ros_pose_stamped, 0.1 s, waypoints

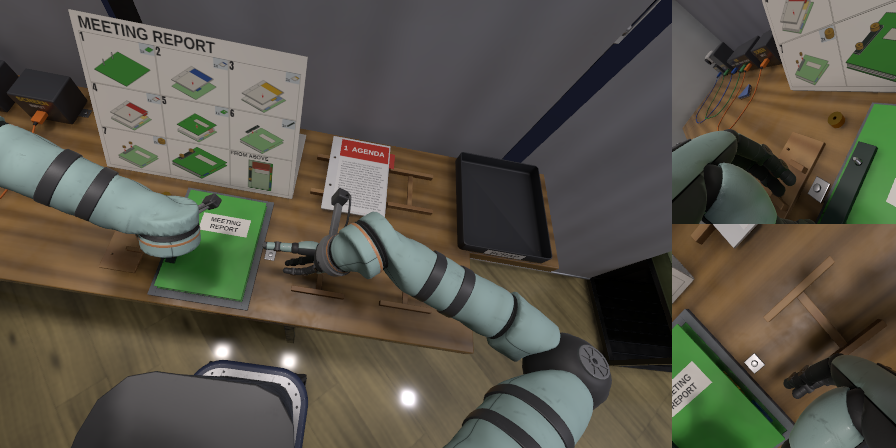R 397 -79 118, 0 94 -34, 0 -34 -94, 81, tips 13 -10 103, 18 89 104, 3 90 105. L 421 149 72, 1 0 -100, -36 -93 0, 31, tips 13 -18 104, 18 -61 105, 3 -62 105. Base. Camera 212 -136 679, 43 -5 -90, 12 -99 12
right_pose: {position: {x: 0.3969, y: -0.0792, z: 0.1176}, orientation: {x: -0.818, y: 0.000, z: -0.001, w: 0.575}}
right_gripper: {position: 0.0806}
right_thumb: {thumb_x: 0.0127, thumb_y: -0.0104, thumb_z: 0.1033}
right_index: {index_x: 0.0178, index_y: 0.0891, index_z: 0.1042}
right_middle: {middle_x: 0.0034, middle_y: 0.0897, middle_z: 0.1053}
left_pose: {position: {x: 0.4212, y: 0.1492, z: 0.0719}, orientation: {x: -0.983, y: 0.184, z: -0.002, w: 0.002}}
left_gripper: {position: 0.0314}
left_thumb: {thumb_x: 0.0126, thumb_y: -0.0176, thumb_z: 0.1043}
left_index: {index_x: 0.0178, index_y: -0.0612, index_z: 0.1053}
left_middle: {middle_x: 0.0032, middle_y: -0.0620, middle_z: 0.1054}
base: {forward: 0.0000, left: 0.0000, turn_left: 0.000}

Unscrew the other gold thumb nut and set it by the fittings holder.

right_pose: {position: {x: 0.3967, y: -0.0783, z: 0.1176}, orientation: {x: -0.817, y: 0.001, z: -0.001, w: 0.577}}
right_thumb: {thumb_x: 0.0126, thumb_y: -0.0103, thumb_z: 0.1033}
right_index: {index_x: 0.0178, index_y: 0.0890, index_z: 0.1043}
right_middle: {middle_x: 0.0034, middle_y: 0.0896, middle_z: 0.1053}
left_pose: {position: {x: 0.3974, y: 0.1364, z: 0.0720}, orientation: {x: -0.875, y: 0.483, z: -0.001, w: 0.000}}
left_gripper: {position: 0.0313}
left_thumb: {thumb_x: 0.0125, thumb_y: -0.0178, thumb_z: 0.1043}
left_index: {index_x: 0.0178, index_y: -0.0615, index_z: 0.1053}
left_middle: {middle_x: 0.0033, middle_y: -0.0621, middle_z: 0.1054}
base: {forward: 0.0001, left: -0.0006, turn_left: 0.000}
